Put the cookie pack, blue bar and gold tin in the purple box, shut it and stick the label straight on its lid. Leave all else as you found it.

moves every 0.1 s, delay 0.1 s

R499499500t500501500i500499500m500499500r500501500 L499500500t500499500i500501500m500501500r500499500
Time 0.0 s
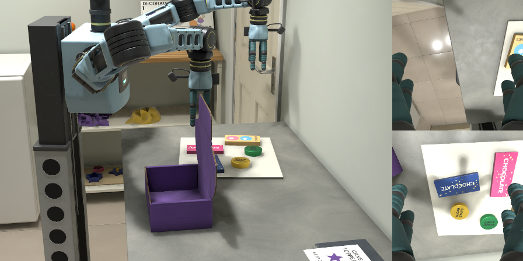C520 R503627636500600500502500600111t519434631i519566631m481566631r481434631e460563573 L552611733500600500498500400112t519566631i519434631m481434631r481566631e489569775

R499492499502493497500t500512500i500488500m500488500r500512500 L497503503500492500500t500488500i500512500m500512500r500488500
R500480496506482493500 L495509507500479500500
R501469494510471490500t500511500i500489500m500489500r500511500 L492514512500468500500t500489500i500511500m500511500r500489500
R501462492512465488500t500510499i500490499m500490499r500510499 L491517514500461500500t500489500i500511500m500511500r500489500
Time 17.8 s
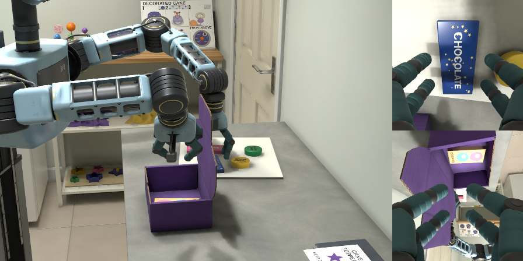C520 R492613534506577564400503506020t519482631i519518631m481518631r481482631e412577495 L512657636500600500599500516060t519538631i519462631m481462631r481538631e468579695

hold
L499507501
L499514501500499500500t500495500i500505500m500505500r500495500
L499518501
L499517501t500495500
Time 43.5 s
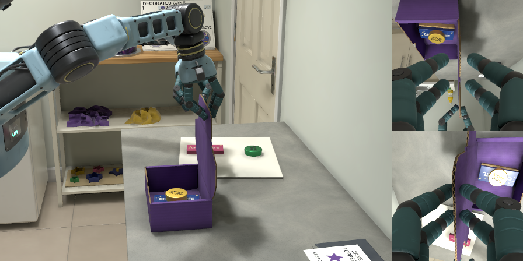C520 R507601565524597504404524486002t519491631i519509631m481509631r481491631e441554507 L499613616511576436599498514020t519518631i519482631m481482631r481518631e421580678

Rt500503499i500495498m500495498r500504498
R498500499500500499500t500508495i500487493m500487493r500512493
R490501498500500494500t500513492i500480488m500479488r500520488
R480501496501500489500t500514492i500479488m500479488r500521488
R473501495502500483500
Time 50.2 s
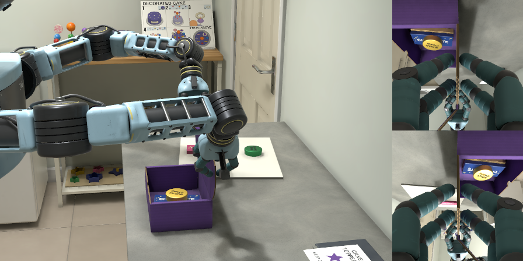C520 R511625540492577564401502485004t519490631i519511631m481511631r481489631e444580475 L501625606511577437599498514004t519509631i519489631m481491631r481511631e426583675

Rt500501500i500495500m500495500r500505500 Li500502500r500495500
R498500499501501500500t500505497i500492496m500493496r500508496 L498500499500498500500t500493497i500508496m500510495r500492496
R496500500501508500500t500510494i500484491m500485491r500515491 L496500498500491500500t500487494i500515492m500519491r500484492
R492500500501517500500t500515492i500478487m500478487r500521487 L493499498499483500500t500483491i500521488m500524486r500479487
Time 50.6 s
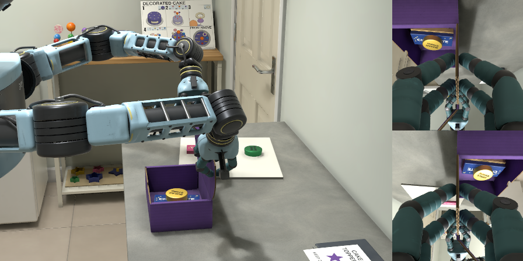C520 R511625540492577564401502485000t519492631i519508632m481508632r481492632e444580475 L501625606511577437599498514000t519508632i519491631m481492632r481508632e425583675

R489499499500524500500t500514493i500479488m500479488e479486473 L490499497499476499500
R487499499501527500500i500480489 L488499496499473499500t500485492
R487499500501529500500 L488499495499472499500m500523487
R488499502501529500500r500519489 L489499495499471500500
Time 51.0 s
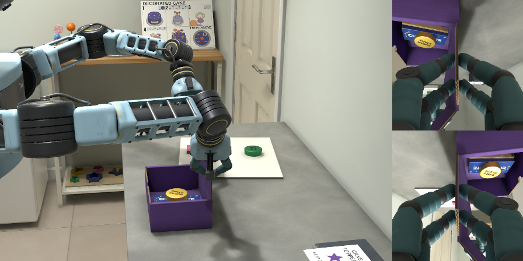C520 R509625540506577564400502506000t519493630i519507630m481507630r481494630e438577468 L499625606524577440594497535000t519506631i519492631m481493631r481507631e420582679

R488499503501529500500 L490499494499471500500e487485505
R488499504501529500500 L490499493498471500500
R488499504502529500500e484481493 L490499493498471500500
R489499505502529500500e488484496 L491499492498471500500
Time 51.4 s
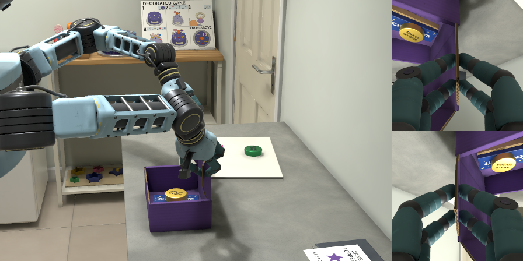C520 R506625541525576560407503536000t519493630i519506630m481507630r481494630e432572462 L497625604542576450579497561000t519506631i519493630m481493631r481507631e415578681

R490499506502529500500e491486499 L492499491498471500500
R490499507502529501500e495486503 L492499491498470500500
R491499507502529501500e499489505 L493499490499470500500
R491499508502529500500e503493507 L494499490499470500500
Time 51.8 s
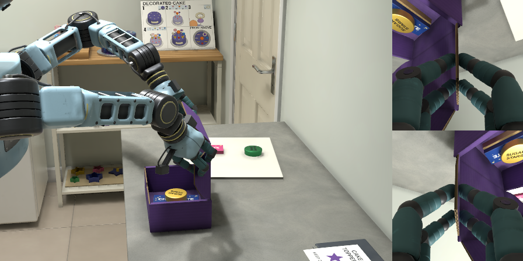C520 R504625542542576550422502563000t519493630i519506630m481507630r481494630e428566461 L495625602555576464557498582000t519506631i519493630m481493631r481507631e415573680

R493499509501530500500e508496510 L495499489499471499500
R493499509501530499500e511499512 L496499489498471499500
R495499509501529499500e515501515 L497499490498472499500
R495499509502527499500 L497499489498474499500e527507477
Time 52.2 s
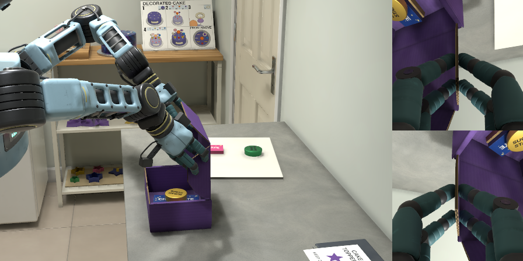C520 R501625544555576535445502583000t519493630i519506630m481507630r481494630e429564463 L493625600563576483529498596000t519506631i519493630m481494631r481507631e420568674

R497499508502521500500 L498499492499479499500e526524486
R498499505 Le519527494
R499499503501507500500 L499499499499493500500
hold
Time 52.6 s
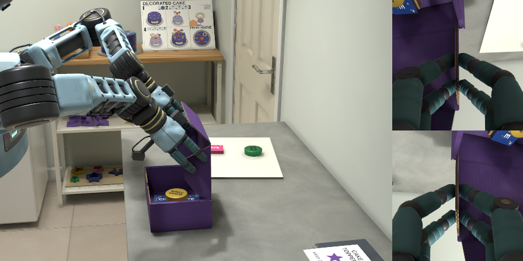C520 R501625546562575522466500594000t519493630i519506630m481507630r481494630e433564468 L493625597566575497505499600000t519506631i519493630m481494631r481507631e427571669

R498499500
hold
Rt500512494i500481489m500480489r500518490 Lt500487493i500519489m500521487r500481489
R500500498500494500500t500506498i500491496m500490496r500509496 L499500502500506500500t500493497i500510496m500511495r500490496
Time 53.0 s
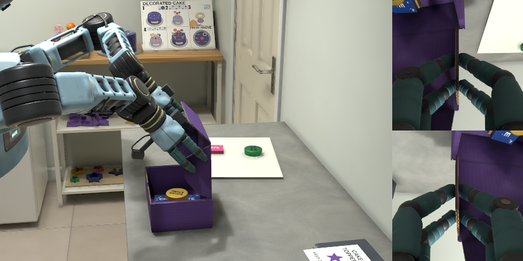C520 R501625546563575521469500595000t519493630i519506630m481507630r481494630e433564468 L493625597566575498503499600000t519506631i519493630m481494631r481507631e428573669

R501500495500485500500t500499500i500501500m500501500r500499500 L500499505500515500500t500501500i500499500m500499500r500501500
R502499492499476500500t500498500i500503500m500503500r500498500 L500499509500523500500t500502500i500497500m500498500r500502500
R503498490499471500500t500496500i500504500m500504500r500496500 L500498511500528500500t500504500i500496500m500496500r500504500
R504497489499469499500t500489500i500512500m500512500r500488500 L500497512501531500500t500512500i500488500m500488500r500511500
